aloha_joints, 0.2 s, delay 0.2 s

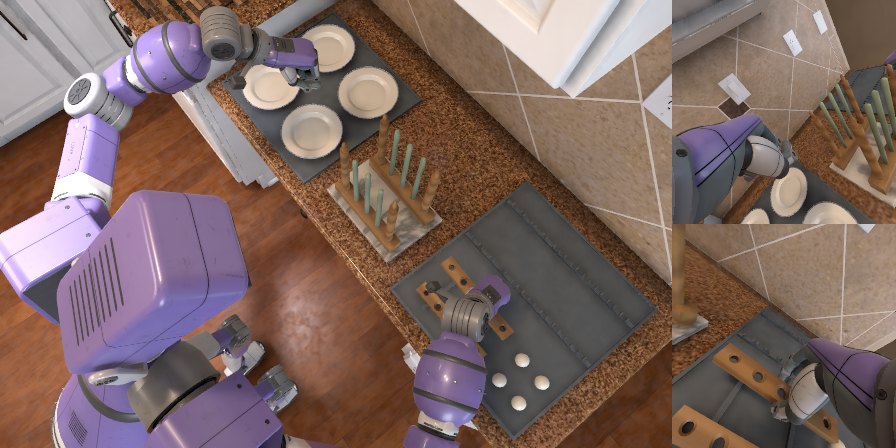R joints 72 54 -50 93 43 -63 40, 594 -310 83, 0 0 -100, 100 -9 0, 26, tips 15 26 124, 24 66 125, 6 66 125, -10 41 59. L joints 102 58 -56 95 80 -63 4, 605 237 303, 17 -9 -98, -85 49 -19, 0, tips 35 -65 102, 21 -42 63, 6 -40 64, -10 -38 59. Torso joints 419. Base. Camera 273 -269 1118, 19 27 -94, 74 -67 -5
[1.781, 1.015, -0.986, 1.663, 1.404, -1.103, 0.067, 0.00, 0.035, -0.065, 0.102, 0.021, -0.042, 0.063, 0.006, -0.040, 0.064, -0.010, -0.038, 0.059, 1.260, 0.942, -0.866, 1.619, 0.745, -1.092, 0.691, 0.27, 0.015, 0.026, 0.124, 0.024, 0.066, 0.125, 0.006, 0.066, 0.125, -0.010, 0.041, 0.059, 0.419, 0.000, 0.000, 0.000]

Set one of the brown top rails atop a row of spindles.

[1.780, 1.016, -0.986, 1.663, 1.403, -1.101, 0.067, 0.00, 0.034, -0.066, 0.101, 0.021, -0.043, 0.064, 0.005, -0.040, 0.065, -0.010, -0.037, 0.059, 1.488, 0.864, -0.862, 1.595, 0.827, -1.310, 0.648, 0.12, 0.016, 0.037, 0.122, 0.023, 0.061, 0.124, 0.006, 0.060, 0.123, -0.010, 0.042, 0.057, 0.419, 0.000, 0.000, 0.000]
